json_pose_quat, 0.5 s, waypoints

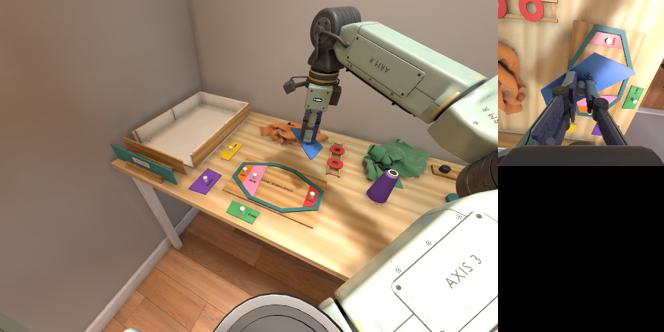R 721 30 190, 0 0 -100, -100 -4 0, 11. Base. Camera 233 28 509, 68 25 -69, 34 -94 0
{"arm": {"position": [0.721, 0.030, 0.190], "rotation": [0.002, 0.720, -0.694, 0.000], "gripper": 0.011}, "base": [0.000, 0.000, 0.000]}

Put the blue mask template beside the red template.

{"arm": {"position": [0.660, 0.020, 0.142], "rotation": [0.003, 0.448, -0.894, -0.001], "gripper": 0.000}}
